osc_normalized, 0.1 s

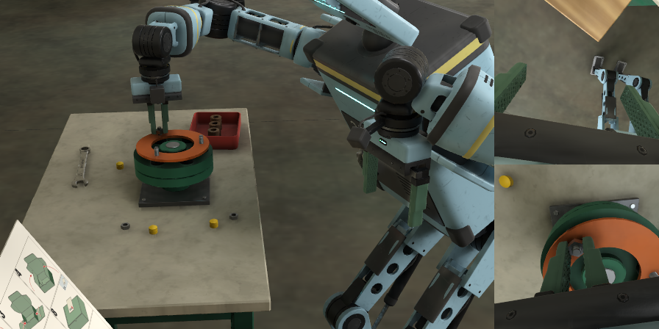R 507 -310 136, 0 0 -100, -97 26 0, 16. L 362 393 250, 0 0 -100, 0 -100 0, 110. Base. Camera 993 1224 817, -38 -82 -44, -90 43 -2

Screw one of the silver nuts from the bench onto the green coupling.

[0.000, 0.000, 0.000, 0.009, 0.003, -0.004, 0.44, 0.000, 0.000, 0.000, 0.000, 0.000, 0.000, -1.00, 0.000, 0.000, 0.000]
